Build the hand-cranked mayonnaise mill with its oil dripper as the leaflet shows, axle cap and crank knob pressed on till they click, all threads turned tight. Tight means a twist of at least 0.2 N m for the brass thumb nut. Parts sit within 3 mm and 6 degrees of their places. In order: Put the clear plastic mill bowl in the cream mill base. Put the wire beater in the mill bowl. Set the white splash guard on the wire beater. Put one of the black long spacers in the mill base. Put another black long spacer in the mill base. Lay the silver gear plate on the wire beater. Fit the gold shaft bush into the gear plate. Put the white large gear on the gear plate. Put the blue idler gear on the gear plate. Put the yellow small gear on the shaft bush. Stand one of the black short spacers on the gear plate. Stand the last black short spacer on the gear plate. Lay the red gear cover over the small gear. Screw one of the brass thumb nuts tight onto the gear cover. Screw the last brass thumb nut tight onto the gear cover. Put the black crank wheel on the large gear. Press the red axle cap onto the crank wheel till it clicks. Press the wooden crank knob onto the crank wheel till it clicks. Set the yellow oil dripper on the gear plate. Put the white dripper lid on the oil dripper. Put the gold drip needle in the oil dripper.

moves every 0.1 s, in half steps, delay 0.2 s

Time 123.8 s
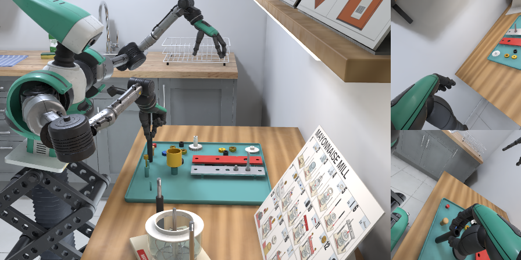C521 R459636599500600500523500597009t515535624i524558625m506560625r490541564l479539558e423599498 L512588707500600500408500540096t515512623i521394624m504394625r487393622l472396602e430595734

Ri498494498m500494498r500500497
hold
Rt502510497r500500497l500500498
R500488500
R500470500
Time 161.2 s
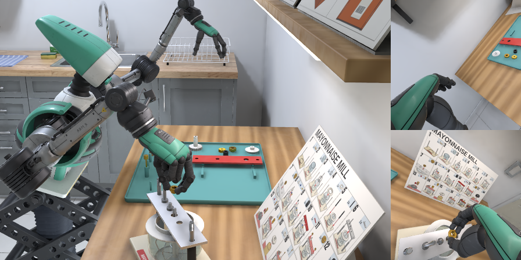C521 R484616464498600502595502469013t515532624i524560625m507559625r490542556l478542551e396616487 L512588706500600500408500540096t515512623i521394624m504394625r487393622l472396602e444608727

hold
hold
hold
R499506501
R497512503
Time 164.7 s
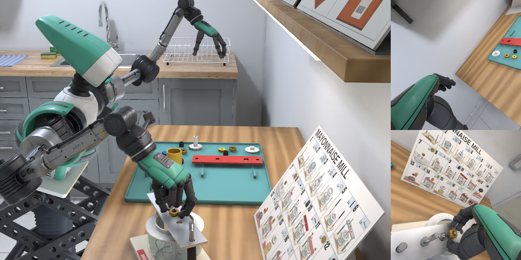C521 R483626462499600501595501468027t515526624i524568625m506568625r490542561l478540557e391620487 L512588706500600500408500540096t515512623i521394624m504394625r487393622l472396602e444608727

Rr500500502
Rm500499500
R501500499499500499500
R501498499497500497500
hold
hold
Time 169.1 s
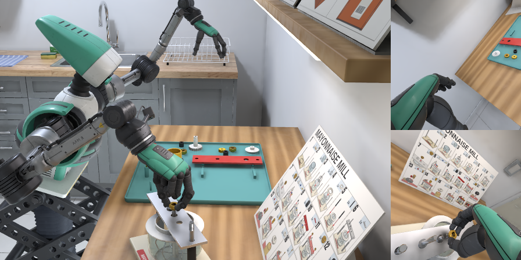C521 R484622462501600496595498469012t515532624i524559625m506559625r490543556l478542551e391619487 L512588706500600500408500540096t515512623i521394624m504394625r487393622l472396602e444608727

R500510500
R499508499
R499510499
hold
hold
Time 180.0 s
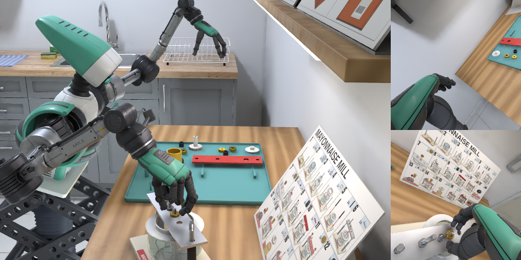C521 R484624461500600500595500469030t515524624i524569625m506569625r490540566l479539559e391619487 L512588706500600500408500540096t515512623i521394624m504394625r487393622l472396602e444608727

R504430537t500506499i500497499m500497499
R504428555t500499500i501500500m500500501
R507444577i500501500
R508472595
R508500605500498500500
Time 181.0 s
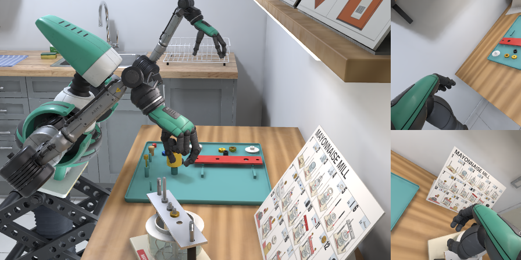C521 R487611495500600499595500469023t515528624i524566625m506566625r490540566l479539559e398615487 L512588706500600500408500540096t515512623i521394624m504394625r487393622l472396602e444608727

R508526611e526480509
R508524611
R508526611501498501500
R510524610
R510526610e556472520
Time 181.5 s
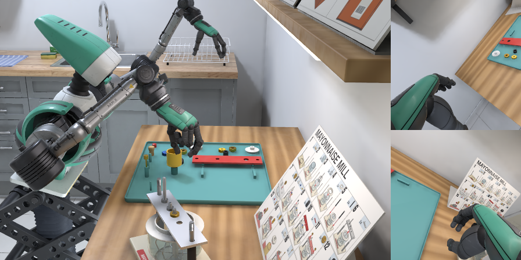C521 R489618524500600499595499469023t515528624i524566625m506566625r490540566l479539559e405611488 L511588706500600500408500540096t515512623i521394624m504394625r487393622l472396602e444608728

R508526611
R508524611
R508524611
R508526611501498501500e573468545
R508526611e572466553
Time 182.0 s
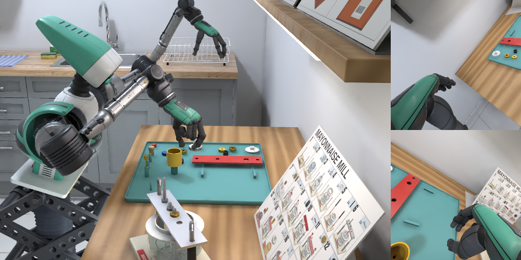C521 R492624552500600499595500470023t515528624i524566625m506566625r490540566l479539559e420605494 L512588707500600500408500540096t515512623i521394624m504394625r487393622l472396602e445608727

R510524610
R508526611
R511524611501498499500
R508524611
R508524611e558482585
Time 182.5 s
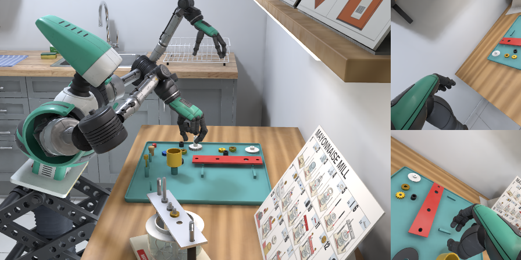C521 R495632583500600499596500471023t515528624i524566625m506566625r490540566l479539559e440597509 L512588707500600500408500540096t515512623i521394624m504394625r487393622l472396602e444608727

R508524611
R510524610
R508524605500498500500
R508522595e532502590
R506518578e519496572
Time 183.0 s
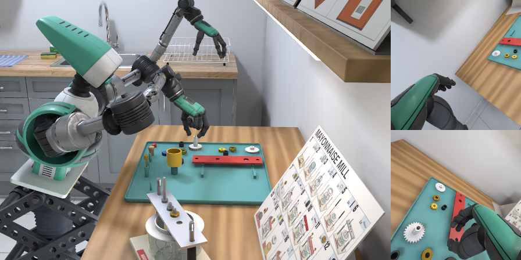C521 R497638612500600499596500472023t515528624i524566625m506566625r490540566l479539559e455594533 L512588707500600500408500540096t515512623i521394624m504394625r487393622l472396602e445608727

R505512557
R501506534
R499504514
hold
hold
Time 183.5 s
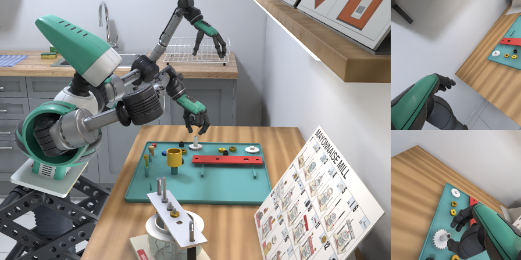C521 R498642627500600499596500472023t515528624i524566625m506566625r490540566l479539559e460594550 L511588707500600500408500540096t515512623i521394624m504394625r487393622l472396602e444608727

hold
R497510500
R497522500
R499532499500498500500
R500534500
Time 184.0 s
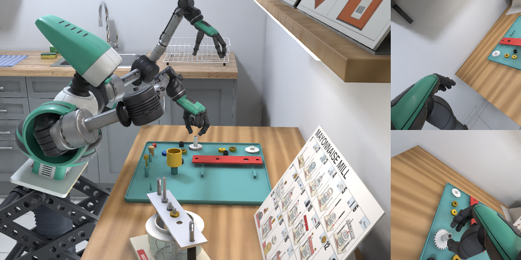C521 R498643628500600499596500472023t515528624i524566625m506566625r490540566l479539559e460594550 L511588707500600500408500540096t515512623i521394624m504394625r487393622l472396602e444608727

R500532500
R497524500
R499512499
hold
R500500500
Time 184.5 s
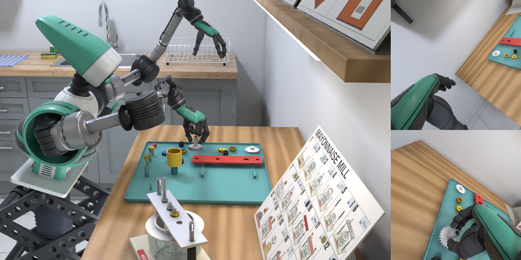C521 R498650628500600499596500473023t515528624i524566625m506566625r490540566l479539559e462598550 L512588707500600500408500540096t515512623i521394624m504394625r487393622l472396602e444608727

hold
Rt500502500i500498500m500498500
Rt500504500i500496500m500496500
Ri500496500
Rt500503500i500496500m500496500
Rt500503500i500496500m500496500
Rt500503500i500496500m500496500
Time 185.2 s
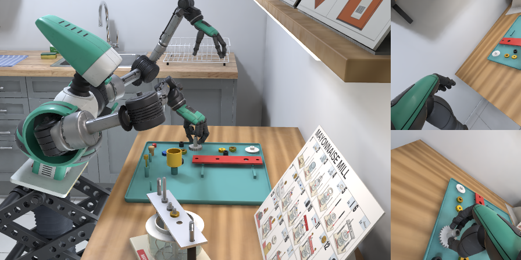C521 R498651628500600500596500473016t515532624i524562625m506562625r490540566l479539559e462598550 L512588707500600500408500540096t515512623i521394624m504394625r487393622l472396602e444608727

Rt500503500i500495500m500496500
Rt500499500i500495500m500495500
Rt500502500i500499500m500499500
Rt501508498i499498499m500498499r500500499l500500499
Rt501515495i499497498m500497497r500500497l501500497
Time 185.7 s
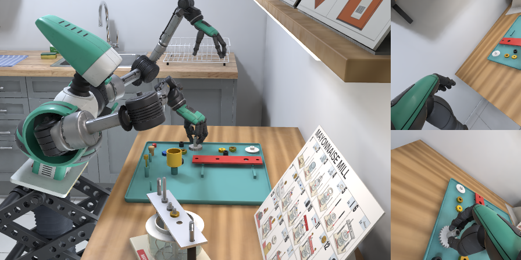C521 R498651628500600500596500473009t515533624i524557626m506557625r490540566l479539559e462598550 L512588707500600500408500540096t515512623i521394624m504394625r487393622l472396602e444608727

Rt501515495i499495498m500495497
Ri499492497m499493497r500500497l501500497
Ri498492497r500500497l500500498
Rl500500498
Rr500500497l500500498
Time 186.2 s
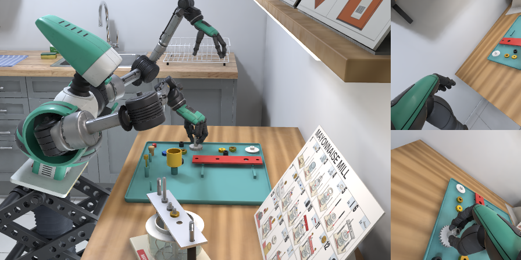C521 R498651628500600499596500473006t515536624i524557625m506557625r491540562l479539556e462598550 L512588707500600500408500540096t515512623i521394624m504394625r487393622l472396602e444608727

hold
R500496500r499501497l500501498
R499482499
R499464493
R496454469501502499500r500501499l500501499
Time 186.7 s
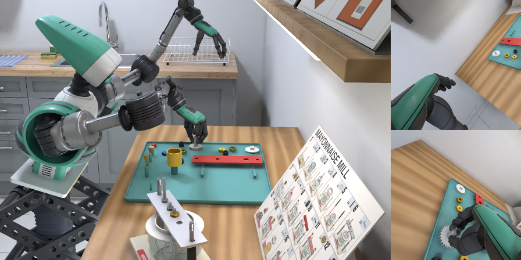C521 R498650628500600499596500473006t515536624i524557625m505557625r490540558l479540553e462598550 L512588707500600500408500540096t515512623i521394624m504394625r487393622l472396602e444608727

R492454440500504500500e479478444
R488456414501504501500e470480422
R487456402500504500500r500501499l500501499
R486460397500504500500
R486458397499504501500
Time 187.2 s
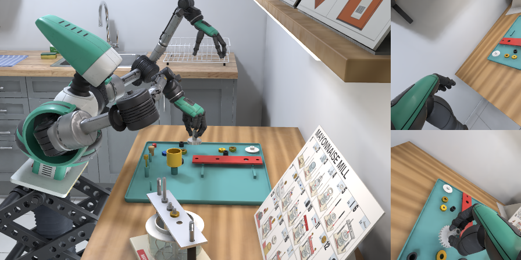C521 R497641617500600500596500471006t515536624i524557625m505557625r490541557l478541552e458594539 L512588707500600500408500540096t515512623i521394624m504394625r487393622l472396602e444608727

R486458397499504501500e447500414
R486458394499506501500e443502422
R486460394499506501500e438504424
R486462394499504501500
R486468394499504501500
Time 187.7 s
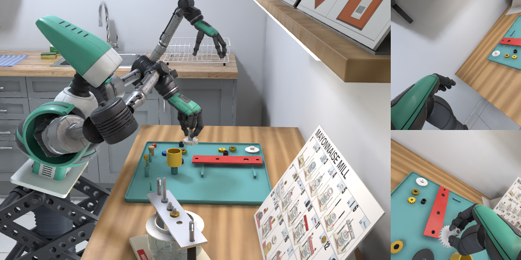C521 R493630591500600501595500468006t515536624i524557625m505557625r490542556l478542551e445594517 L512588707500600500408500540096t515512623i521394624m504394625r487393622l472396602e445608727

R486470394500506500500
R485470393500506500500
R486470392499506501500
R486472392e431524459
R487472393497504500500e430522464
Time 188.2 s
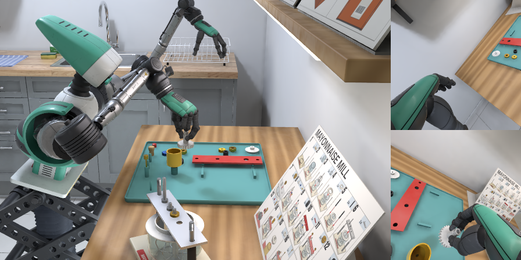C521 R489621561500600501593501463006t515536624i524557625m505557625r490542556l478542551e428600500 L512588707500600500408500540096t515512623i521394624m504394625r487393622l472396602e444608727

R485470393499506499500
R485470393500506500500
R486472392500506500500
R487472393
R487470393499506501500
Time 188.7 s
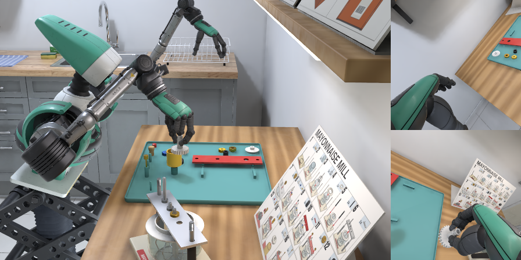C521 R486615536500600501591501460006t515536624i524557625m505557625r490542556l478542551e411606491 L511588707500600500408500540096t515512623i521394624m504394625r487393622l472396602e444608728

R485470393499506501500
R485470393497506500500
R485472393499504499500
R487470393500504500500t500512496r500501499
R486472394500506500500
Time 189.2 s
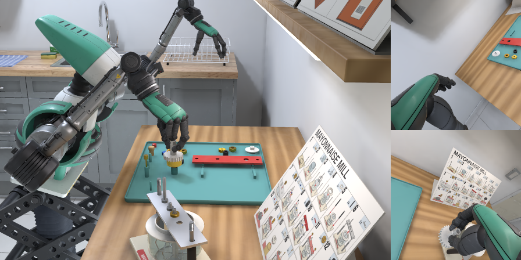C521 R482607505499600500589501455006t515536624i524557625m505557625r490542556l478542551e401612488 L512588707500600500408500540096t515512623i521394624m504394625r487393622l472396602e444608728

R487480402497506500500
R488492414497504500500
R491500433
R494504454499502499500
R497504479
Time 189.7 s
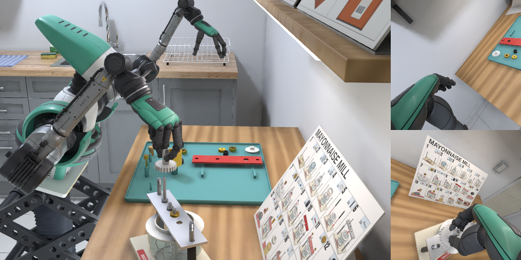C521 R479602483499600501588502452006t515536624i523557625m505557625r490543555l478542551e398613488 L512588706500600500408500540096t515512623i521394624m504394625r487393622l472396602e444608728

hold
R500500500
hold
hold
R499508501499500499500
R497514503496500498500
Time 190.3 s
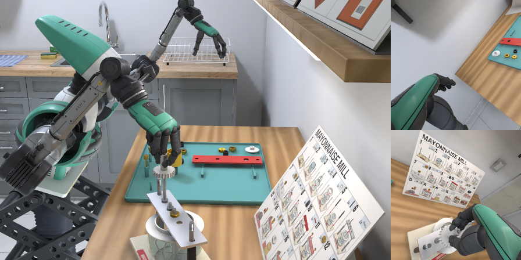C521 R478603476499600500587501452006t515536624i523557625m505557625r490543555l478542551e397614487 L512588707500600500408500540096t515512623i521394624m504394625r487393622l472396602e444608728

R497516503
R499512501499498499500
R500508500
hold
hold
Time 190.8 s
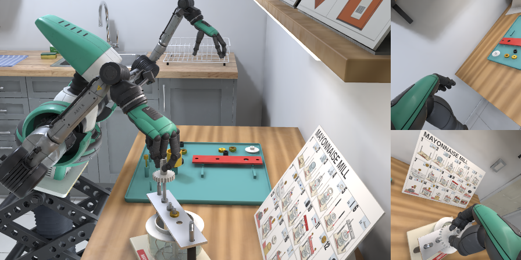C521 R478606477500600498588499452006t515536624i523557625m505557625r490543555l478542551e394616487 L512588707500600500408500540096t515512623i521394624m504394625r487393622l472396602e444608728

hold
R499518501
R499538501
R499552499
R499550499
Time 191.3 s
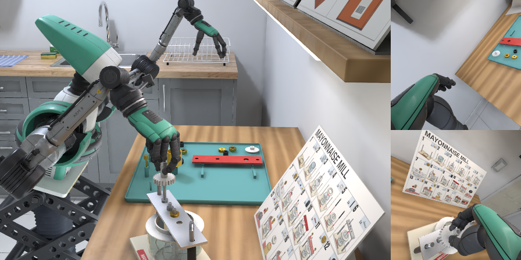C521 R478609477500600498588499452006t515536624i523557625m505557625r490543555l478542551e393616487 L512588707500600500408500540096t515512623i521394624m504394625r487393622l472396602e444608728

R500540500
R500526500
R500514500
hold
hold
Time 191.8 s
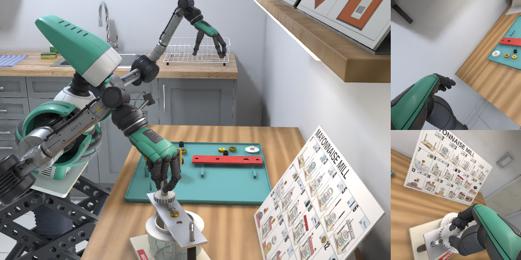C521 R478619477500600498588499452006t515536624i523557625m505557625r490543555l478542551e387620487 L512588706500600500408500540096t515512623i521394624m504394625r487393622l472396602e444608728

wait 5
Rt500506499i499496499m500497499
Rt499500500i500499500m500499500
Rt500499500i500501500m500501500
Rt500499500i500502500m500502500
R500502500t500499500i500503500m500503500
Rt500498500i500503500m500503500
Rt500494500i500506500m500507500r500499504l501498502
Rt501495500l500499503
